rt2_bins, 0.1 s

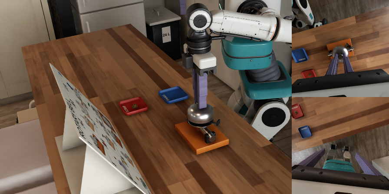R 304 20 1166, 0 0 -100, 0 -100 0, 128. L 267 582 1044, 0 0 -100, -32 95 0, 20. Base. Camera 310 1528 1616, 11 -86 -50, -99 -7 -9

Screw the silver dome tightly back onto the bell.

0 128 128 128 128 128 128 0 128 128 128 128 128 128 255 128 128 128
